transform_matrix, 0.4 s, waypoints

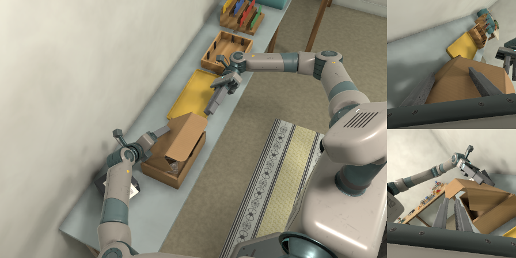R 537 -263 190, -3 99 -11, 68 -6 -73, 17. L 676 -112 105, 4 -82 -58, -44 -53 72, 93. Camera 177 488 1242, 29 -50 -82, -87 -49 0
right matrix: 0.733 0.680 -0.026 0.537 0.090 -0.060 0.994 -0.263 0.675 -0.731 -0.105 0.190; gripper: 0.017
left matrix: 0.895 -0.445 0.042 0.676 -0.225 -0.531 -0.817 -0.112 0.385 0.722 -0.575 0.105; gripper: 0.093

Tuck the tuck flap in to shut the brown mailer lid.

right matrix: 0.525 0.849 0.064 0.529 0.246 -0.223 0.943 -0.237 0.815 -0.479 -0.326 0.236; gripper: 0.004
left matrix: 0.898 -0.439 0.037 0.677 -0.228 -0.533 -0.815 -0.112 0.378 0.723 -0.578 0.105
